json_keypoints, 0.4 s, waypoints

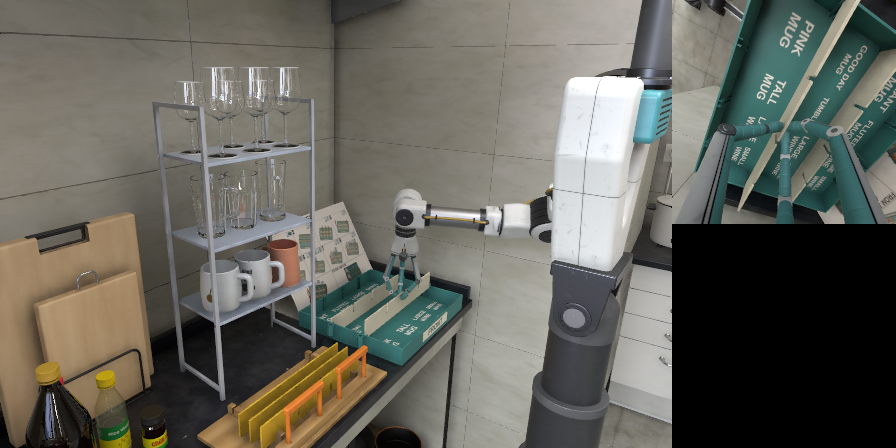R 555 -339 89, 6 -5 -100, 100 0 6, 0, tips 0 -6 197, 4 4 198, -2 4 198. Base. Camera -143 823 746, 60 -74 -31, -77 -63 1
{"arm": {"points": [548.2, -333.0, 208.2, 545.3, -338.8, 88.0, 565.2, -338.7, 89.2], "thumb": [0.0, -6.4, 197.4], "index": [4.3, 3.7, 197.9], "middle": [-2.4, 4.0, 198.3]}, "base": [0.0, 0.0, 0.000]}

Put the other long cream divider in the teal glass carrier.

{"arm": {"points": [548.7, -340.3, 171.3, 515.3, -339.7, 49.3, 595.5, -339.6, 53.7], "thumb": [0.0, 25.8, 181.9], "index": [-34.6, -20.2, 171.7], "middle": [36.9, -21.4, 170.1]}, "base": [0.0, 0.1, 0.000]}
